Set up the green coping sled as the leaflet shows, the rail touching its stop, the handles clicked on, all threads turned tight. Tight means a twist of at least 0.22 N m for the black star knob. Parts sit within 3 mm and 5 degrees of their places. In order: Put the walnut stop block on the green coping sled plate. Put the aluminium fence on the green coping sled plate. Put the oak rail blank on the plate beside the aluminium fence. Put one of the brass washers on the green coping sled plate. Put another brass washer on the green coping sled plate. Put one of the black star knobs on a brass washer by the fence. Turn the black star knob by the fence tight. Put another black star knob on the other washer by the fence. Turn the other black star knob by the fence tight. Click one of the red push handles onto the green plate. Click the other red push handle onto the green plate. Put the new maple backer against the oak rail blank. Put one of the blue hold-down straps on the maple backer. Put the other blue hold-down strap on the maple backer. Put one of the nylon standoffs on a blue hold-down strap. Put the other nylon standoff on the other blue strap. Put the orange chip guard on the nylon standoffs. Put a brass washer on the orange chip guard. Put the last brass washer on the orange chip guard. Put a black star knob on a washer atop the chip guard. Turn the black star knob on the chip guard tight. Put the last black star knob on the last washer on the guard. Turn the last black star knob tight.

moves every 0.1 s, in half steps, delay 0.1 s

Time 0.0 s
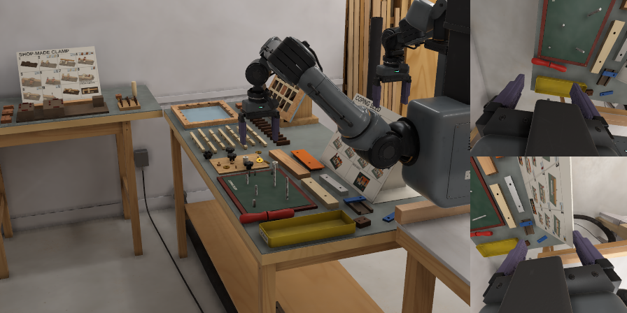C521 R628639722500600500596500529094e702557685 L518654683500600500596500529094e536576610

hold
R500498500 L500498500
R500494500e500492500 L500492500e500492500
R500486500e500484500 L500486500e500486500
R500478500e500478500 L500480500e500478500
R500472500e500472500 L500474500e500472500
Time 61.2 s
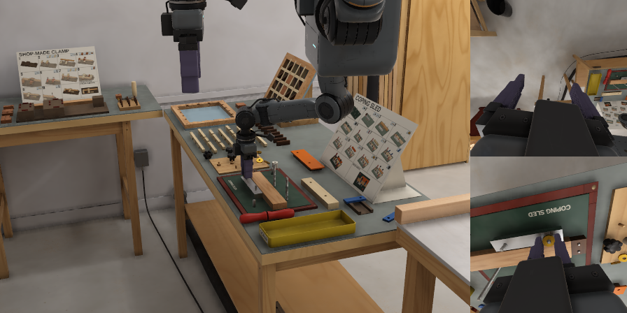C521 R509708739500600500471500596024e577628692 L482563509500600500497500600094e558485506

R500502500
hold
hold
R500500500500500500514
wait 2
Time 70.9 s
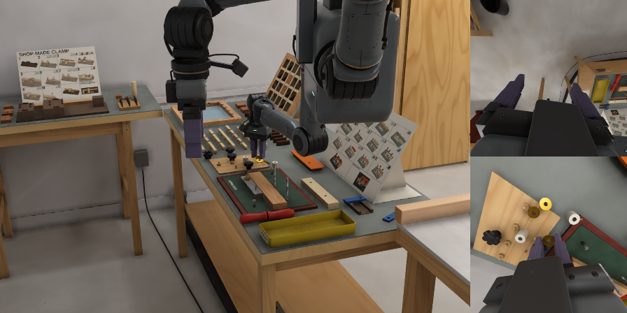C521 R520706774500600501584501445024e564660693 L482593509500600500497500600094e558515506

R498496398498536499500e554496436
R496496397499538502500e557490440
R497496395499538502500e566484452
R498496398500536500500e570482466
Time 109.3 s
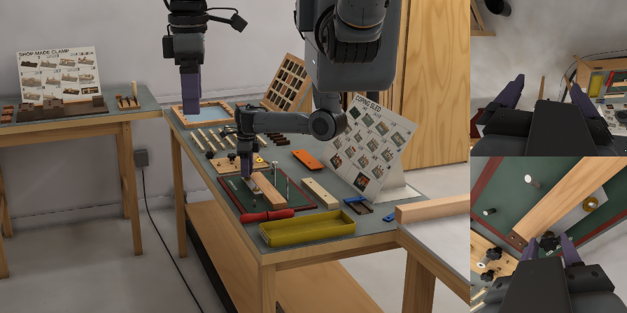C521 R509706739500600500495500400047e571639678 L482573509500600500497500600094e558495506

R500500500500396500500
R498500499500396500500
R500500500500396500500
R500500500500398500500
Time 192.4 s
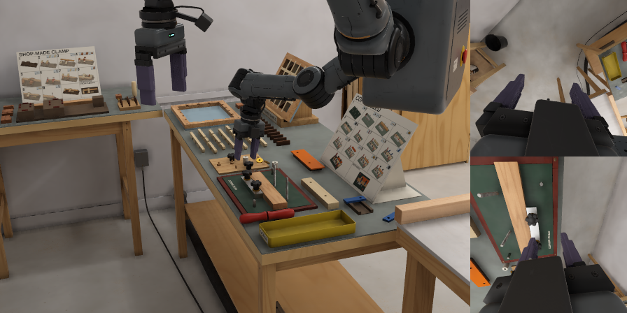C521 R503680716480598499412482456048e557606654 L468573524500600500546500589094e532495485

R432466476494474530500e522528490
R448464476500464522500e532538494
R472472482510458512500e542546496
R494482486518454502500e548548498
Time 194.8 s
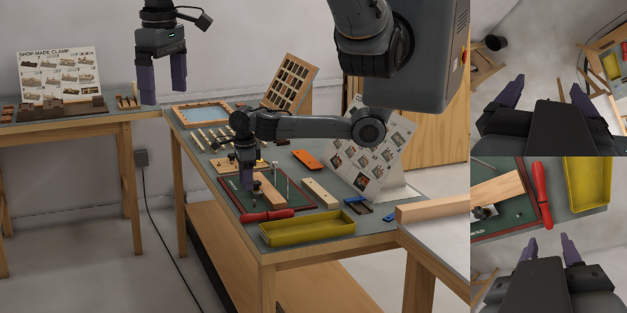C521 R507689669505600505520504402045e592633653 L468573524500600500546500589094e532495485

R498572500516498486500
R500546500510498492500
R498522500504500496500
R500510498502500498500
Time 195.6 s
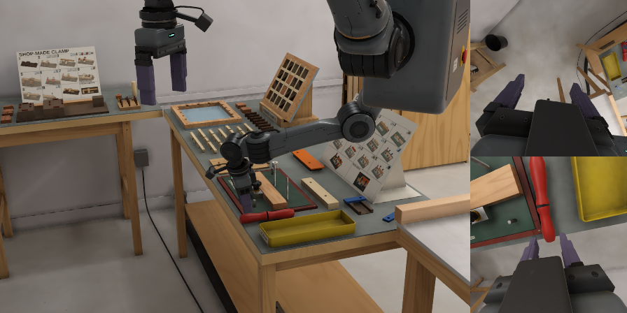C521 R507704669514598515522512403044e586630653 L468573524500600500546500589094e532495485

R502516502500498500500
R504532506500494500500
R506542506500494500500
R506546506
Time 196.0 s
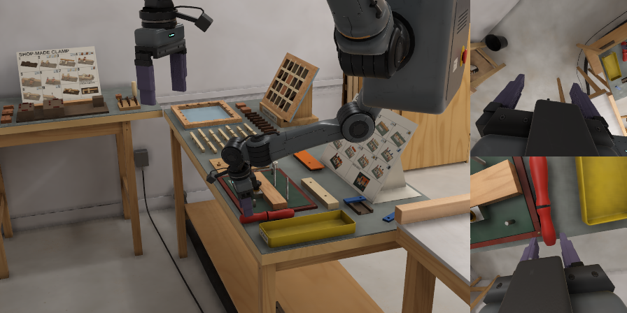C521 R508710670514598516525512404044e585630653 L468573524500600500546500589094e532495485

R504538504
R502524504
R502512504
hold
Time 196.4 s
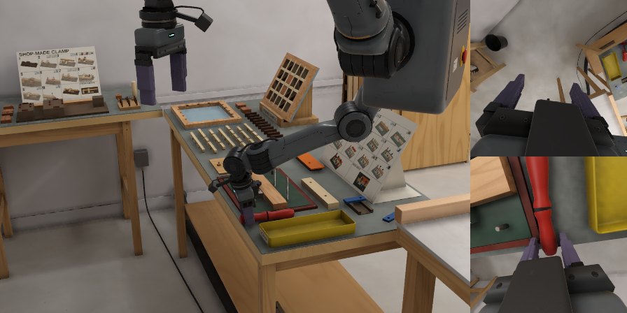C521 R508716671514598516525512404044e584629652 L468573524500600500546500589094e532495485

hold
R500500500500500500460
R500500500500500500460
R500500500500500500460
hold
R500500500500500500461
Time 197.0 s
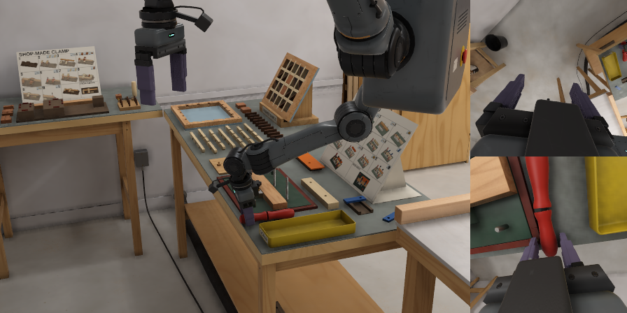C521 R508716671514598516525512404032e584629652 L468573524500600500546500589094e532495485

hold
hold
hold
R500480500500498500500
R500460500500496500500
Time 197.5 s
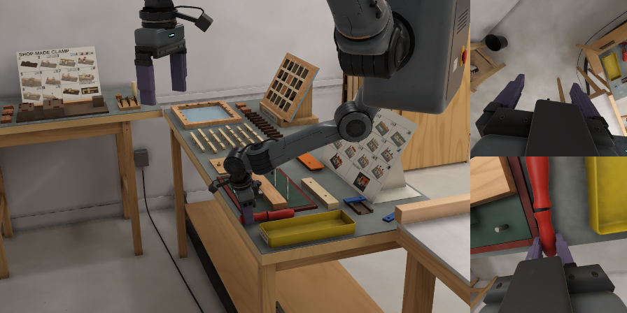C521 R508714671514598516526512404030e585630652 L468573524500600500546500589094e532495485

R502456504498484500500
R502462504498472500500
R502478506498466502500
R500490506496464502500
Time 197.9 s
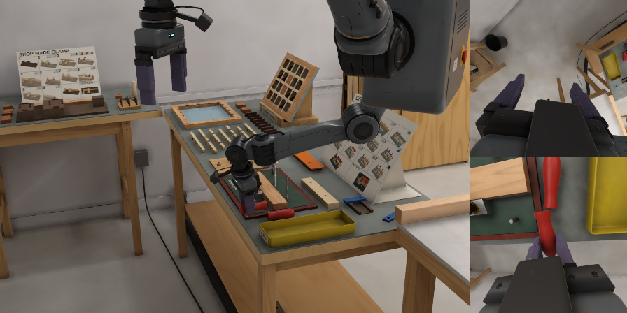C521 R508706672510598517543511410030e591632655 L468573524500600500546500589094e532495485

R502496506496464502500
R500498504496462502500
R502500504496462500500
R502496506498464500500
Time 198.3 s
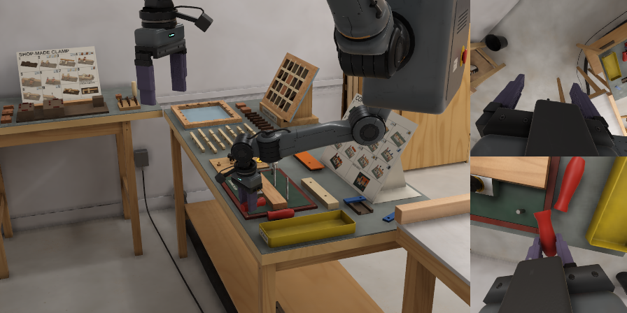C521 R509706673504599516567509426030e595634656 L468573524500600500546500589094e532495485

R502496506498464502500
R502498504496464500500e516504510
R502498504496464500500
R502496506496464500500
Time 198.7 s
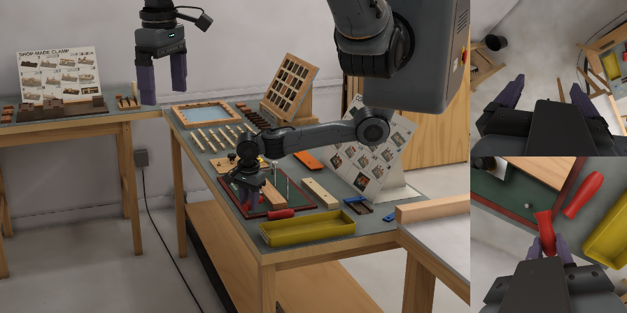C521 R509705674499599515585508448030e599635658 L468573524500600500546500589094e532495485

R504498504496464500500
R502498504496464500500
R504498504496464498500
R502496504496464498500
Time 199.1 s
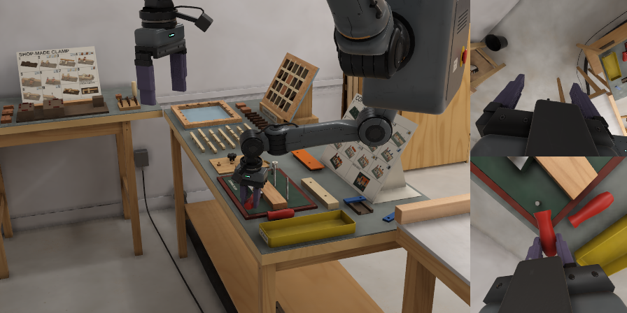C521 R510705675496599511596507473030e601635658 L468573524500600500546500589094e532495485

R502496504498462498500
R502496504498462498500
R504498504496464498500
R504498504496464498500
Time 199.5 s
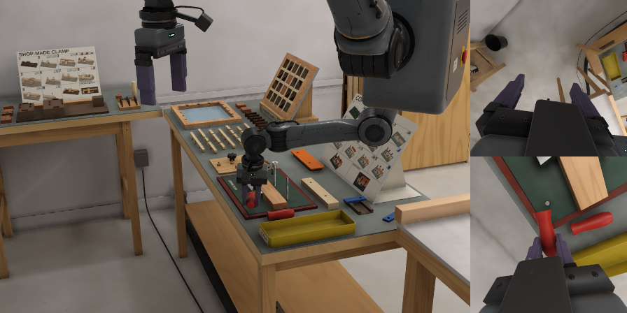C521 R511704676495600507600505502030e601635658 L468573524500600500546500589094e532495485

R504498504498464498500
R504496504498464498500
R504496506498464498500
R504498504498464498500
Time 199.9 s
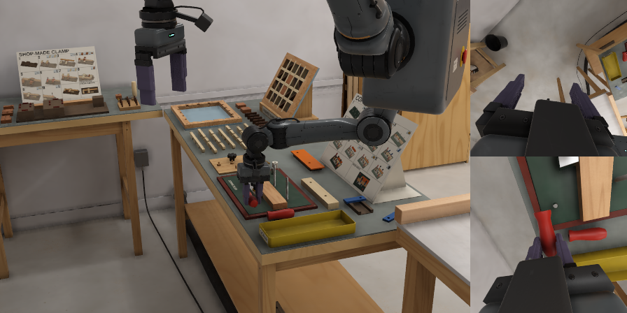C521 R512703676495600504595504530030e600635659 L468573524500600500546500589094e532495485

R504498504498464496500e488492510
R504496504498464496500
R504496506498464496500
R504498504498464496500
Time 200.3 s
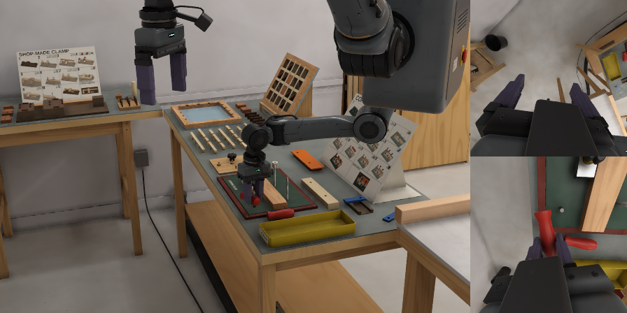C521 R513703677496600501583502555030e598634660 L468573524500600500546500589094e532494485

R504498504498462496500
R504498504498462496500
R506496504498464496500
R506496504498464494500
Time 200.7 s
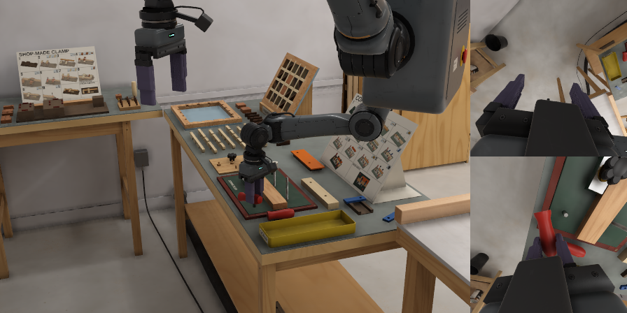C521 R514702678499600499564501577030e596633662 L468573524500600500546500589094e532494485

R506498504496464492500
R504498504496468492500
R502498504498480494500
hold
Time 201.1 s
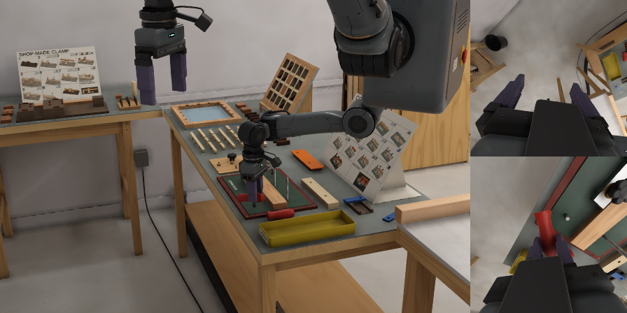C521 R515702679505600497545500589030e591630663 L468573524500600500546500589094e532494485

hold
hold
R504498502498486494500
R508496502494472488500
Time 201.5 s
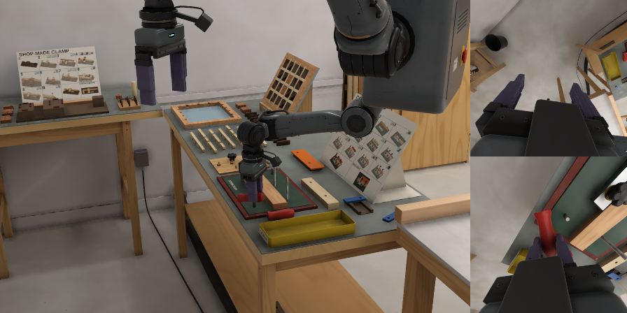C521 R515702679507600497541500591030e590630663 L468573524500600500546500589094e532494485

R506496504494468484500e458476514
R506496504496468482500
R508496506496468482500
R508496504496468482500
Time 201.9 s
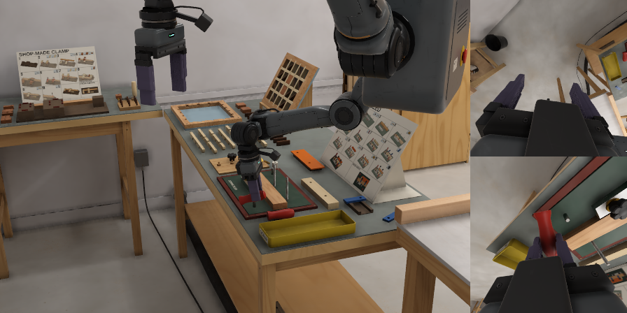C521 R517701680520598496517500599030e581624666 L468573524500600500546500589094e532494485

R508496506498468482500
R508496508500468482500
R508496508500468480500
R506496508502468480500
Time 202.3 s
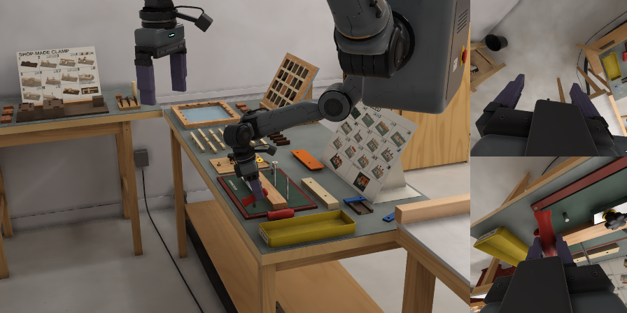C521 R519700682535594503492500600030e573618669 L468573524500600500546500589094e532494485

R506494508504468482500
R508494506504468482500
R506496508504468482500
R504494510506468482500
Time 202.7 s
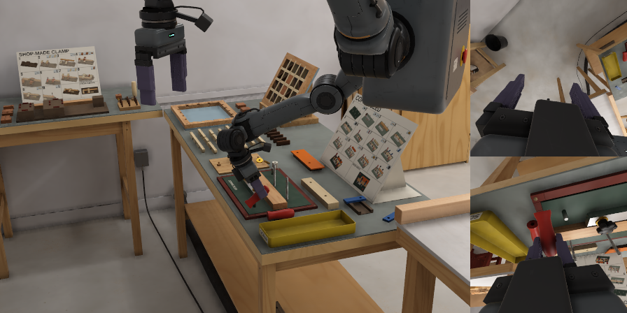C521 R520699684545588515467500594030e567612669 L468573524500600500546500589094e532494485

R506494510508470482500
R504496510508470484500
R504496510510468484500
R504494510510468484500
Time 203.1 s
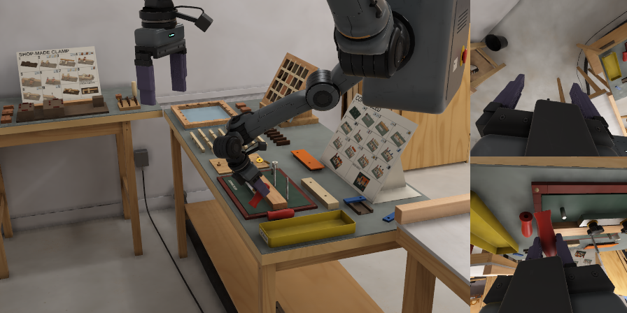C521 R521698686551580533446500584030e563610666 L468573524500600500546500589094e532494485

R502494510510468486500
R502494512512468486500
R502494510514468486500
R502494510514468488500
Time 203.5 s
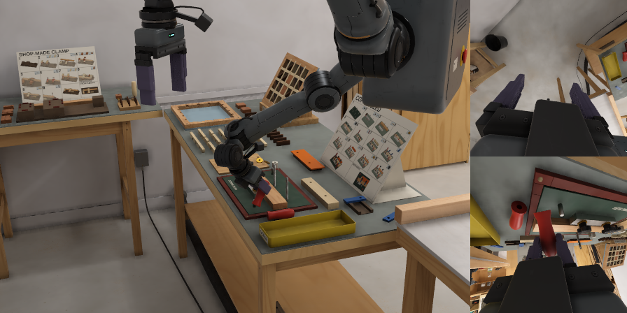C521 R522697688549570552427500568030e563610663 L468573524500600500546500589094e532494485

R500494510514468488500
R500494510516468488500
R498494508516468490500
R500494510516468492500
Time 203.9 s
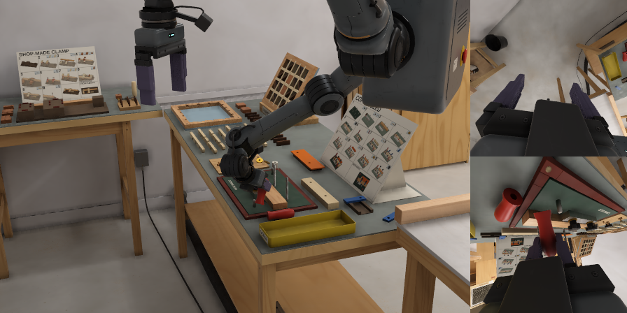C521 R522696691539559571412500548030e565613662 L468573524500600500546500589094e532494485

R500494510518468492500e512512502
R498494510518468494500e504504498
R496492508518468494500e506506502
R496492510518470496500e512510506
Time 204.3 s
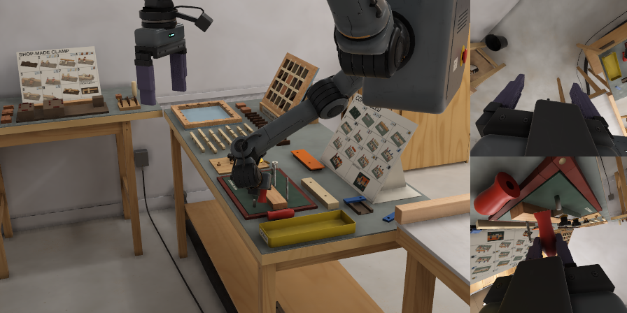C521 R521694693521547586403500524030e567615662 L468573524500600500546500589094e532494485

R498494508518470496500e512510508
R496494508518468498500e514508510
R496494506518468498500e512506512
R496492506520468500500
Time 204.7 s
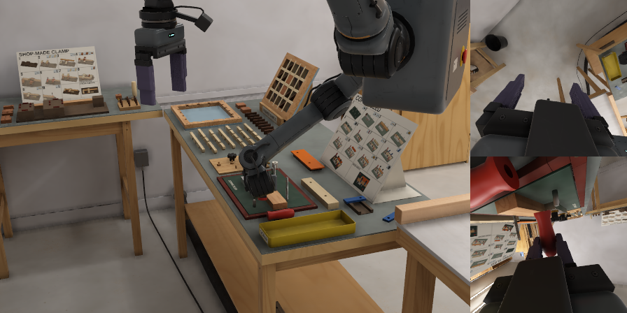C521 R520693694500534594400500500030e570617665 L468573524500600500546500589094e532494485

R496492506520468502500e508502512
R496494504518470502500
R494494504516474502500
R496494504512478502500e504500510
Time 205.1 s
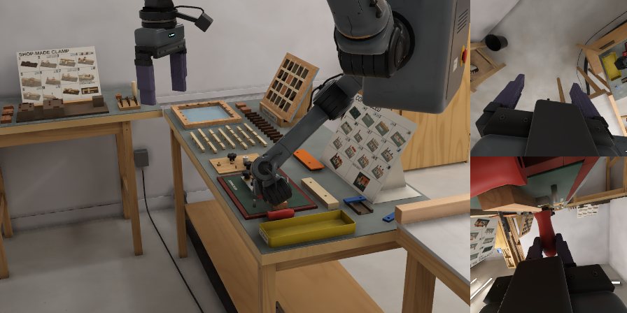C521 R519691695478520595403500477030e572617668 L468573524500600500546500589094e532494485

R498496502506486502500
hold
hold
hold
hold
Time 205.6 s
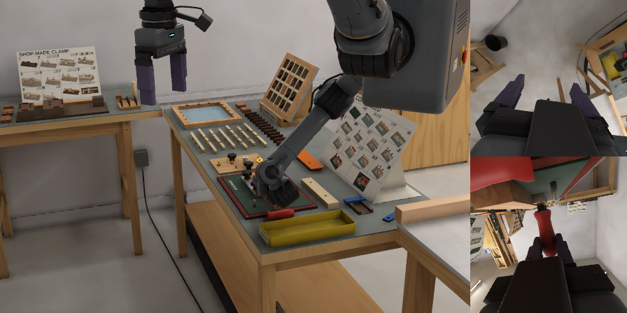C521 R519691696472518594404500471030e572617669 L468573524500600500546500589094e532495485

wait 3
R490502496
R478504492
R472506490500500502500e480488480
R474510494e484492482
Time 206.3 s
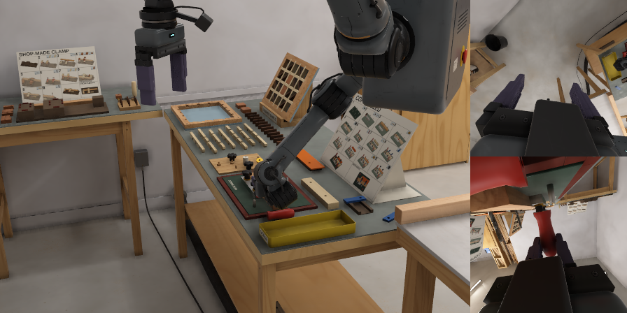C521 R516692695472517594404500471030e569616665 L468573524500600500546500589094e532494485

R486514496e488496482
R494514498
R500512500
R500510500
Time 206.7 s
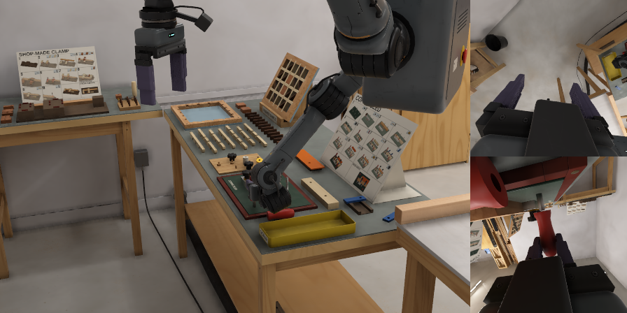C521 R513694694472517594404499471030e567616661 L468573524500600500546500589094e532494485

hold
R500502500
hold
hold
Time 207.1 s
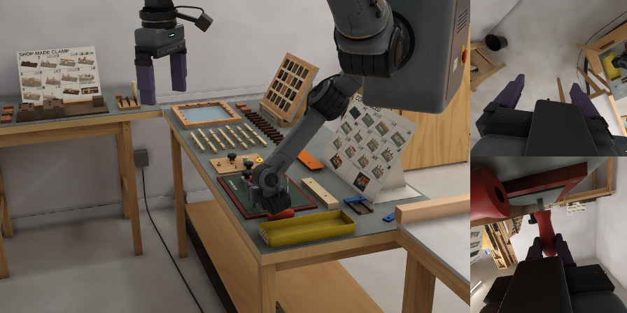C521 R513696694471517594404499471030e567616661 L468573524500600500546500589094e532494485

R502512500
R502522500
R502524500
R500522500
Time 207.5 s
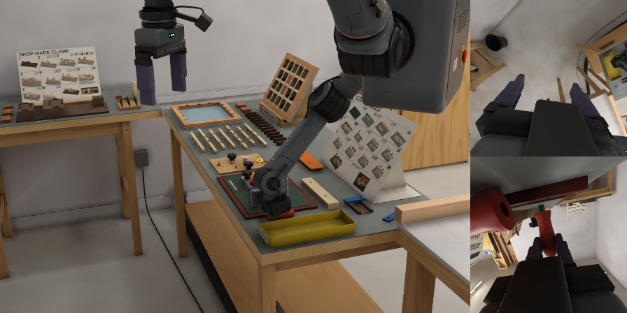C521 R513699694471517594404499471030e568617657 L468573524500600500546500589094e532494485

R500518500
R502516500
R502516500
hold
